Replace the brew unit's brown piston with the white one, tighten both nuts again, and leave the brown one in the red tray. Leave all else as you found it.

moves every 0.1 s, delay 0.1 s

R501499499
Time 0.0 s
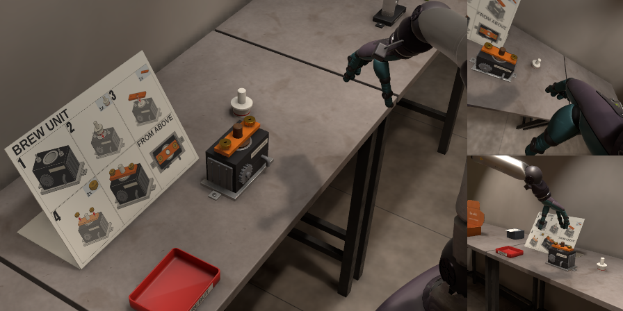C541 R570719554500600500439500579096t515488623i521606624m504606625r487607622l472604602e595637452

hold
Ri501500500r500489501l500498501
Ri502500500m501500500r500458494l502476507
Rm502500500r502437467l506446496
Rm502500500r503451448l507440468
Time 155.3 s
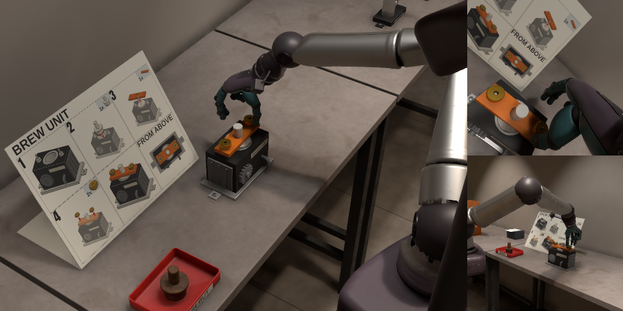C541 R501756578500600500410500544066t513502624i524583626m507582625r490540566l479539559e606681533

R492499535t501514500
R518500529t496512500
R535499511t496504500
R532499489t498499500
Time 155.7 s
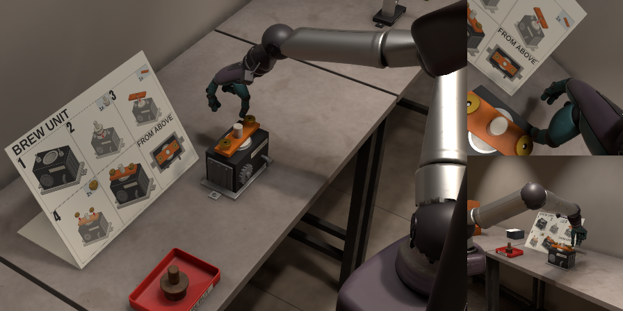C541 R499756586500600500410500544053t516515624i524583626m507582625r490540566l479539559e601686537

R519498476t499497500e520488490
R500500472t500497500
R486500475
R472500486
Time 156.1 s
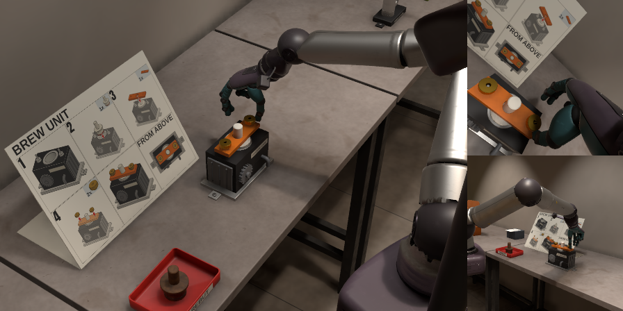C541 R505755580500600500410500544057t512510624i524583626m507582625r490540566l479539559e608682533

R465499501
R474499521t504508501
R492499535t500513501
R518500529t496511500e511517507
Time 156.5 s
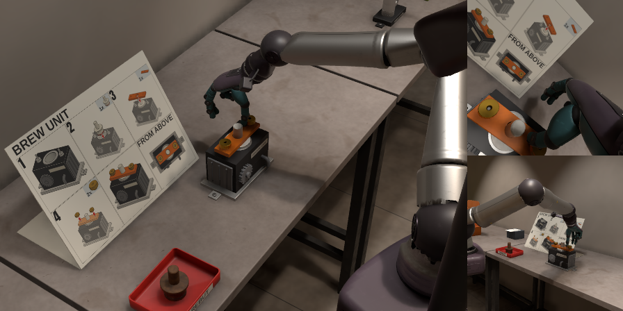C541 R495755581500600500410500544059t521508625i524583626m507582625r490540566l479539559e601683535

R535499511t496504500
R533499489t498499500
R519498476t499497500
R500500471
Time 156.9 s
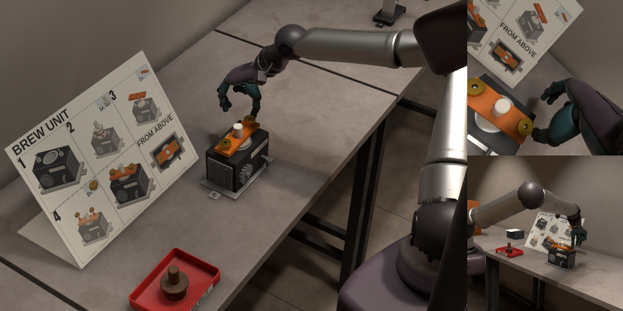C541 R505755584500600500410500544054t515514625i524583626m507582625r490540566l479539559e606685535

R486500475
R472500486t503500500
R465499502e470508509
R474499521t505508500e475519514
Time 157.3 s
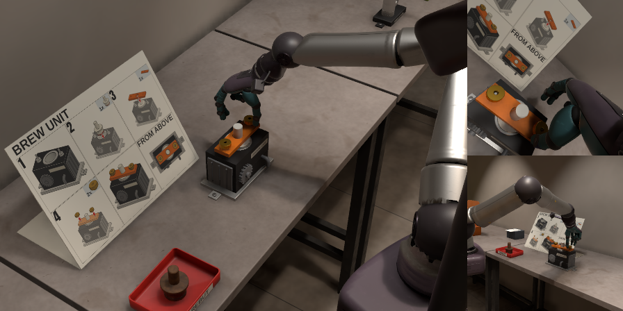C541 R501756578500600500410500544066t514502624i524583626m507582625r490540566l479539559e606681533

R492499535t500514500
R518500529t496512500
R536500510t496504500
R540499482t498499500
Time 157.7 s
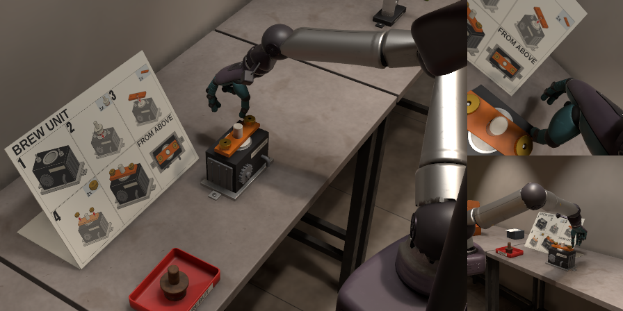C541 R499756586500600500410500544053t516515624i524583626m507582625r490540566l479539559e601686537

R533499465t499497500e534480482
R521500467t500497500
Rt500498500
hold
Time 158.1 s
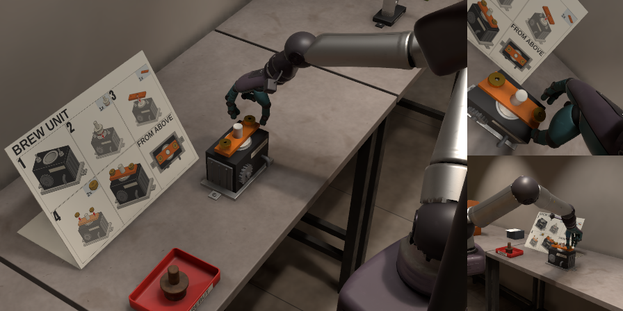C541 R509756578500600500410500544055t515512624i524583626m507582625r490540566l479539559e612681532

hold
hold
R495498515
R491498528
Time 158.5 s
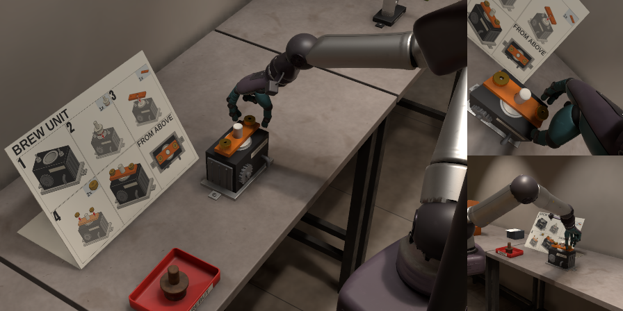C541 R509756577500600500410500544056t515512624i524583626m507582625r490540566l479539559e613680531

R489498519
R489499498
R487499481e492492497
R482498478e487492498
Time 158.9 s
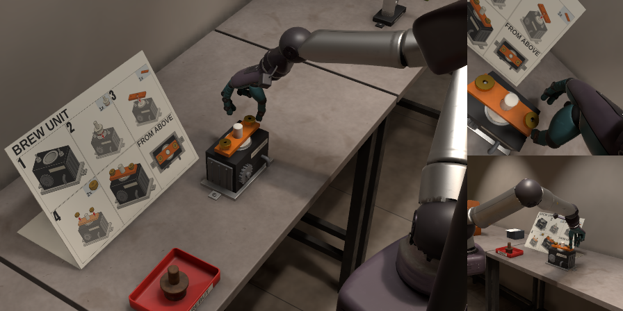C541 R506756582500600500410500544056t515511624i524583626m507582625r490540566l479539559e609683534

R472499488
R465499503
R474499521t503508501
R492499534t499514500
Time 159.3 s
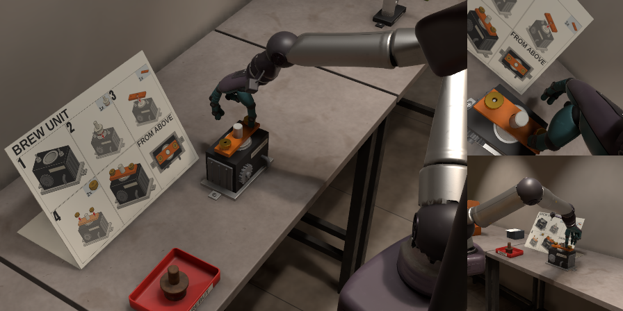C541 R497756578500600500410500544066t519501624i524583626m507582625r490540566l479539559e603682534

R519500528t495512500
R535499510t497504500e528505498
R533499489t499498500
R519498476
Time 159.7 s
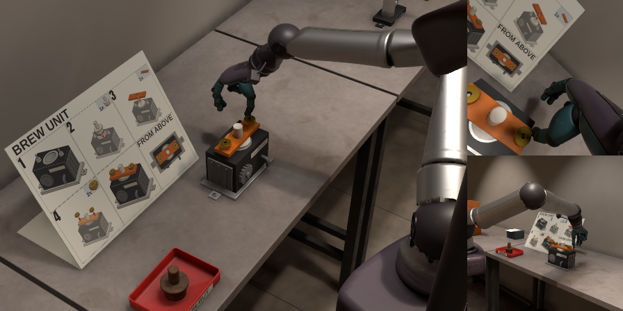C541 R502756586500600500410500544052t515515625i524583626m507582625r490540566l479539559e603686536

R501499472t500497500
R487500475
R473500487
R465499502t503503500
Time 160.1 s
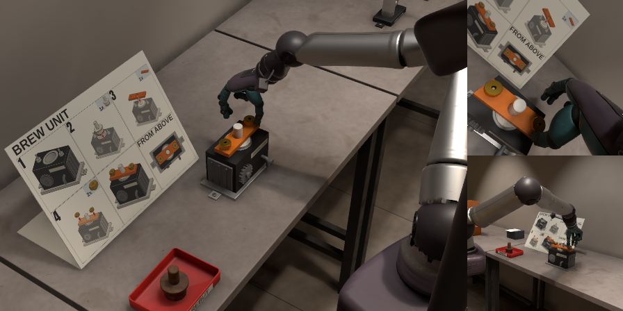C541 R503756578500600500410500544061t512507624i524583626m507582625r490540566l479539559e608681533

R474499521t504508500
R491499534t500514500e488523514
R517500528t495513500
R535499511t496505500
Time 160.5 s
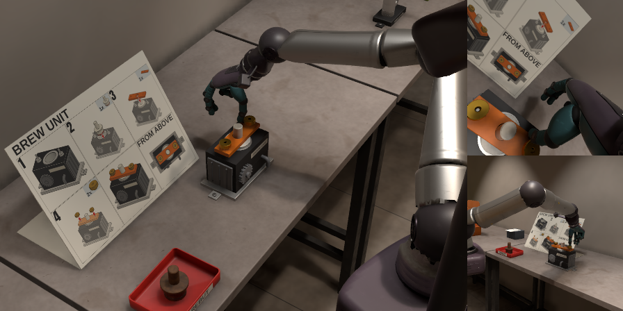C541 R496756584500600500410500544055t518512624i524583626m507582625r490540566l479539559e600684536

R533499489t498499500
R519498476t499497500
R500500472t500497500
R486500475t500498500
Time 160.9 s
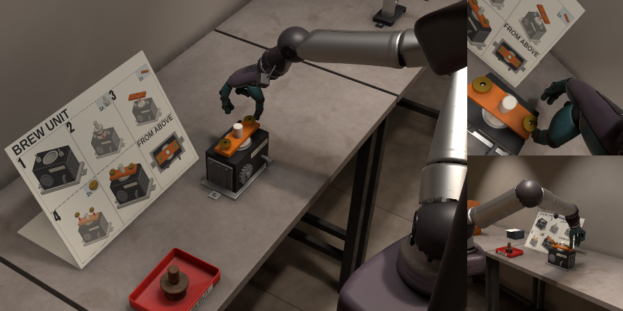C541 R505756582500600500410500544055t514513624i524583626m507582625r490540566l479539559e608684534

R472500487t503500500e478499503
R466499502e471509509
R474499521t504508501e475519514
R492499534t499513501
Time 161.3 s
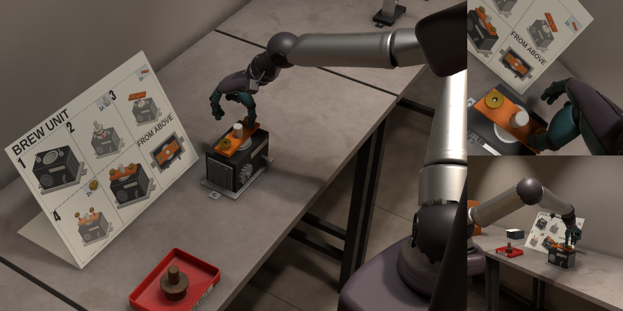C541 R498756578500600500410500544065t519502624i524583626m507582625r490540566l479539559e603682534

R518500528t495511500
R534500510t496504500
R530499486t498499500
R515498470t499497500
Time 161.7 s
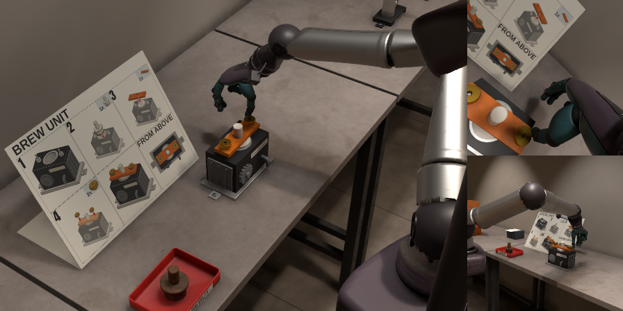C541 R502756586500600500410500544053t515514625i524583626m507582625r490540566l479539559e603686536

R493499465e500484491
R482500467t502498500
R494499473t506501500
R515499484t507505500
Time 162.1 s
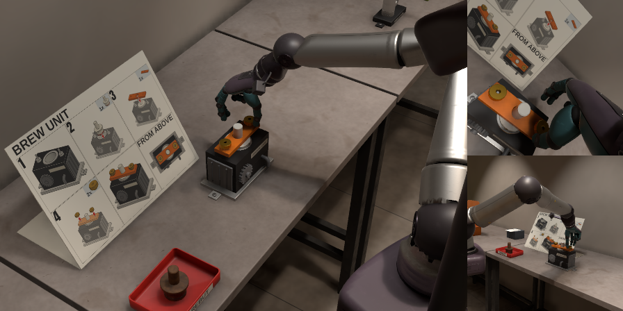C541 R502756576500600500410500544060t513507624i524583626m507582625r490540566l479539559e606680533

R530499511t502503500
R528499534t500501500
R507500540t499500500e500527515
R488500529t499500500
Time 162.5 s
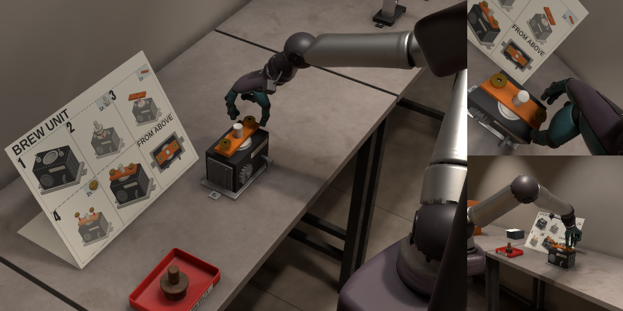C541 R509756580500600500410500544056t516511624i524583626m507582625r490540566l479539559e611680531

R483500502
R487499479
R485499467
R481499467
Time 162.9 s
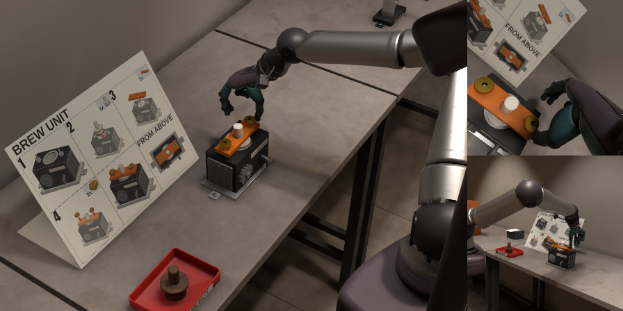C541 R505756581500600500410500544058t513510624i524583626m507582625r490540566l479539559e608684534

R494499473
R515499484t504506501e516492492
R530499510t501502500e525507499
R528499534e520522508
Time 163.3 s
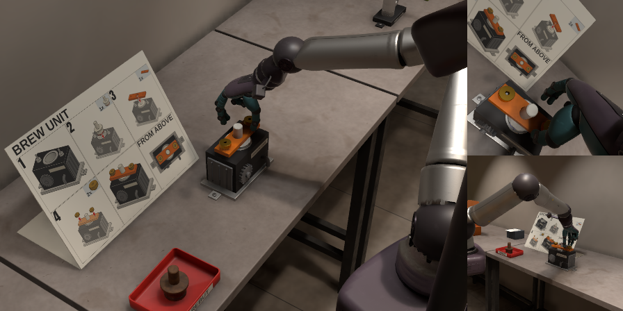C541 R504756574500600500410500544056t515512625i524583626m507582625r490540566l479539559e607678531

R508500540
R489500529
R483500502
R487499479
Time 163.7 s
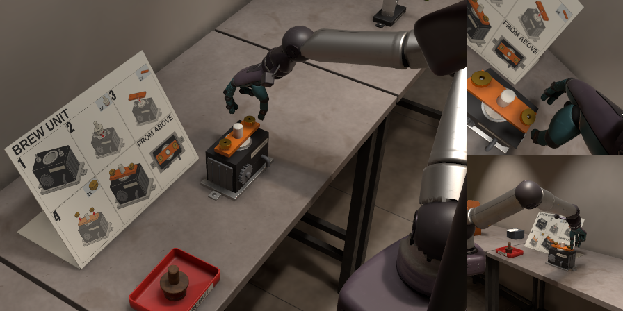C541 R506756585500600500410500544056t515511624i524583626m507582625r490540566l479539559e610685534

R485499468
R481498467e487484494
R494499473e498488493
R515499483t504506501e516492491
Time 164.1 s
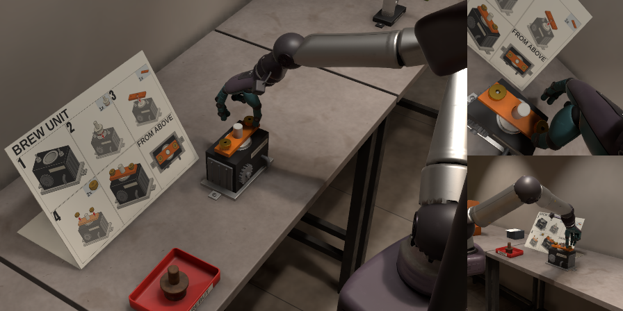C541 R502756576500600500410500544060t514507624i524583626m507582625r490540566l479539559e606680533

R530499510t501503500e524505497
R528499534t500501500e519520507
R508500540
R489501529t500499500
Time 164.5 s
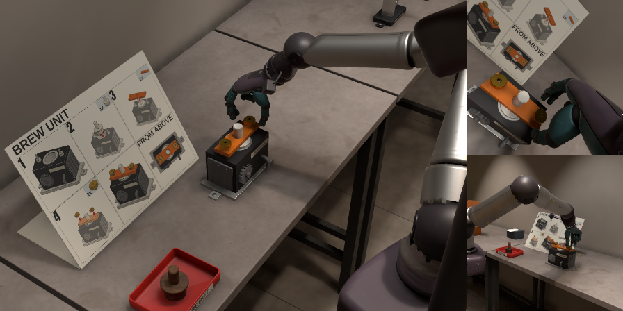C541 R509756580500600500410500544055t515512624i524583626m507582625r490540566l479539559e611681531

R484500502
R487499479t500499500
R485498468
R481498467
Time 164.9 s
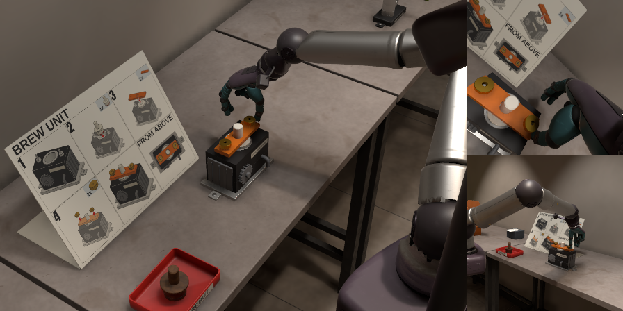C541 R505756581500600500410500544058t513510624i524583626m507582625r490540566l479539559e608683534

R494499473t503503500e498488493
R515500481t504506500e516492491
R528500498t501503500
R526500510t500501500
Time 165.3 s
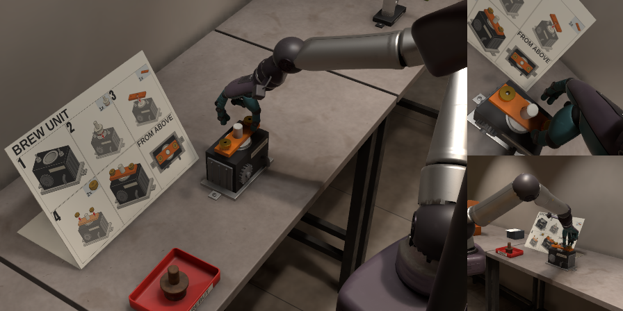C541 R504756573500600500410500544056t516511624i524583626m507582625r490540566l479539559e607678531

R515500513
hold
hold
hold
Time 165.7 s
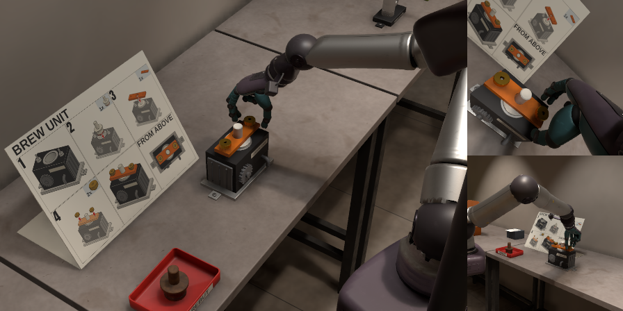C541 R509756577500600500410500544055t515512624i524583626m507582625r490540566l479539559e612680531

hold
Rt500512500i500488500m500488500
hold
Rt500511500i500487499m500488500
Rt500510500i500487499m500488500
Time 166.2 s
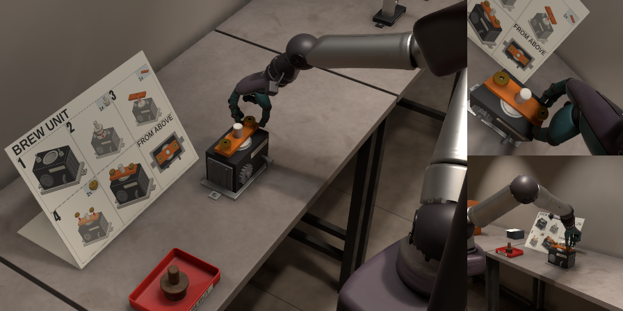C541 R509756577500600500410500544038t515520624i524573626m507573625r490540566l479539559e612680531

Rt500509500i500495500m500495500
Rt500503500i499501500
Rt500499500i499499500m499498500
Rt500506498i499494499m499495499r500500499l500500499
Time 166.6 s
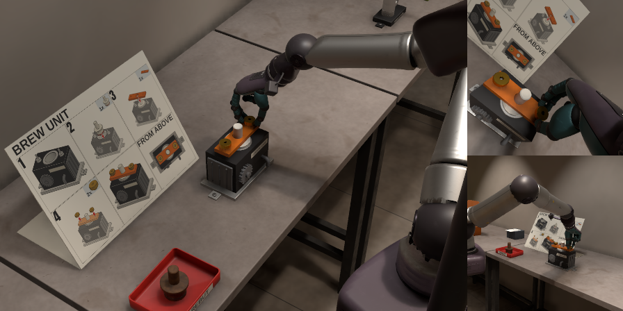C541 R509756577500600500410500544022t515529625i524567625m507566625r490540566l479539559e612680531

Rt501513496i499491498m499491497r500500497l500500498
Rt501517494i499489497m500490496l501500497
Rr500500497
Rt501516495m500491496r500500497l501500497
Ri498490497r500500497
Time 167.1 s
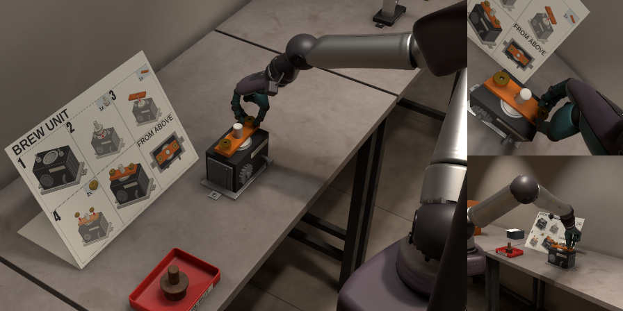C541 R509756577500600500410500544018t516531624i524564625m506564625r490540563l479539557e612680531

Rr500500497l500500498
Rm500491497r500500497l500500498
R501499499500499500500
hold
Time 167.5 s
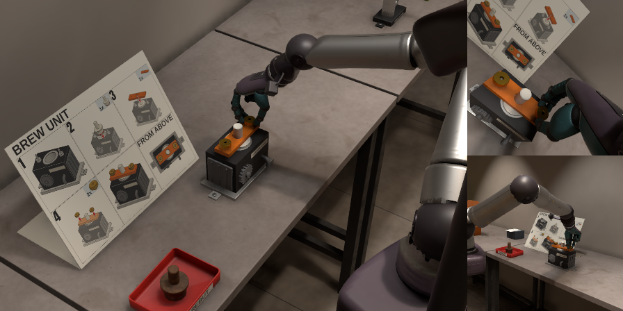C541 R509756577500600500410500544018t516531624i524564625m506563625r491540559l479539554e612680531

R501499499500500500500r499501498l500501499
hold
R501499499500500500500
Ri498489497r500501499l500501499
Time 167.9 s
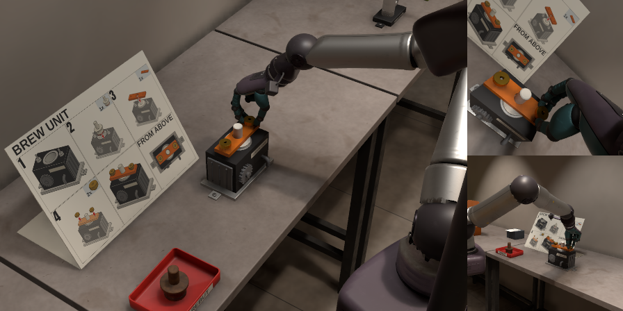C541 R509756577500600500410500544018t516531624i524564625m506563625r490540557l479540552e613680531

R501499499500500500500
R501499499500507500500
R501499499500518500500r500502499l500501499
R501499498500530499500e465452474
R501499498500541499500
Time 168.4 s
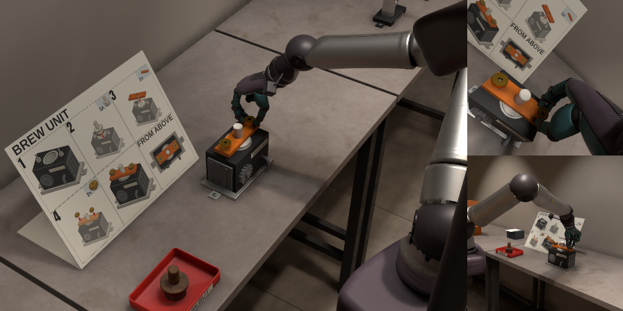C541 R509756577500600500413500550018t515531624i524564626m506563625r490542556l478541551e611677529

R501499498500548499500e436445459
R501499498501554500500
R502498498501558500500e436472469
R502498498501560500500t504516495
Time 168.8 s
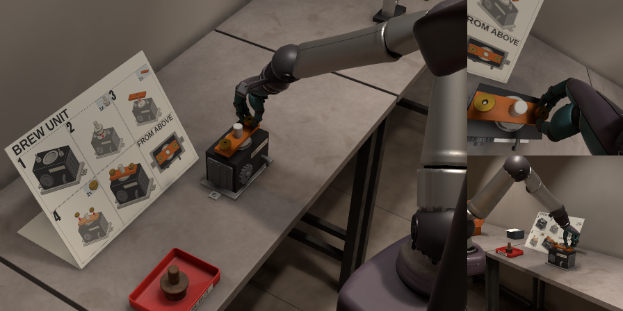C541 R509756577501600499447502585018t514531624i524564625m506563625r490543556l478542550e592659517

R501498498501561500500
R501498498501561499500e451511500
R501498498501560499500
R501498498501556499500
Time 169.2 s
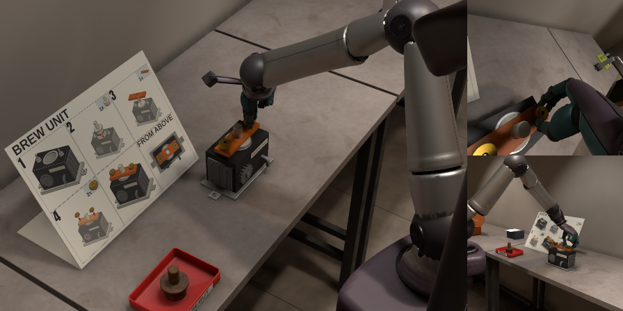C541 R509756576499600499512501599018t515531624i525564626m506563625r490543556l478542550e575657512

R501498498501548499500
R501498498500531499500
R500499498500516499500
Rt507516495m499494497
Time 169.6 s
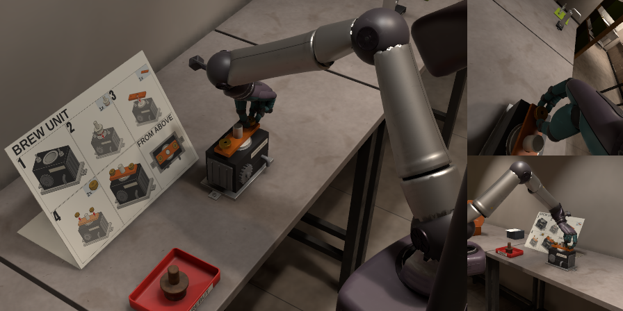C541 R509756576500600500563500577017t513531624i525564626m506562625r490543556l478542550e563663514

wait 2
Rt507515496m500494498
Rt503507498i499495498m500497499
Rt500499500i500501500m500501500
Rt500497500i500502500m500502500
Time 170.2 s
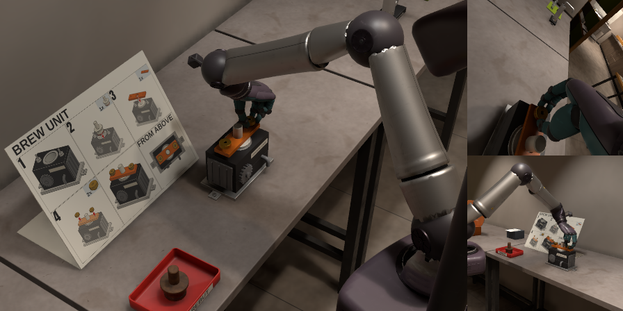C541 R509756576501600500567500574017t512531623i525564626m506562625r490543556l478542550e561664515

Rt500495500i500504500m500504500
Rt501487501i500513500m500513500r500499502l500499501
Rt502480500i499520499m500523499r500498506l501498505
Rt503478500i499514499m500516500r500499505l500499504
